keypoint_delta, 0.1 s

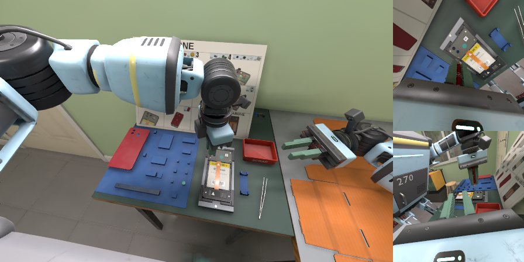R 239 324 219, -98 0 -18, -18 0 98, 20. L 42 363 254, 0 100 0, 28 0 -96, 10. Base. Head 9 49. Camera 433, 0 75 66, 100 0 0

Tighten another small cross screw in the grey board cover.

R500498500501500501501500501 L500497501501500508498501485 B500500500 E500500
